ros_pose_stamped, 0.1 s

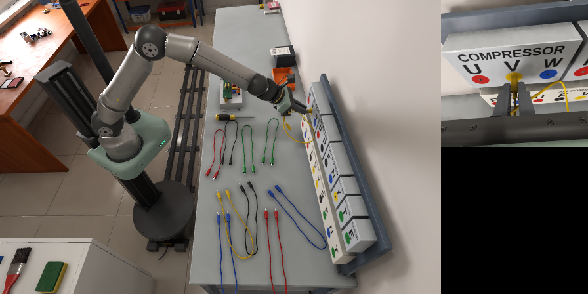R 661 427 1040, 70 41 -59, 50 -86 0, 11. Base. Camera 809 -284 1710, -39 48 -79, 84 53 -10
pose: {position: {x: 0.6609, y: 0.4267, z: 1.0403}, orientation: {x: -0.861, y: -0.233, z: -0.437, w: 0.119}}
gripper: {position: 0.0107}
base: {forward: 0.0000, left: 0.0000, turn_left: 0.000}

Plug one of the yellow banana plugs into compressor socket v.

pose: {position: {x: 0.6617, y: 0.4273, z: 1.0402}, orientation: {x: -0.859, y: -0.232, z: -0.441, w: 0.120}}
gripper: {position: 0.0247}
base: {forward: 0.0000, left: 0.0001, turn_left: 0.000}
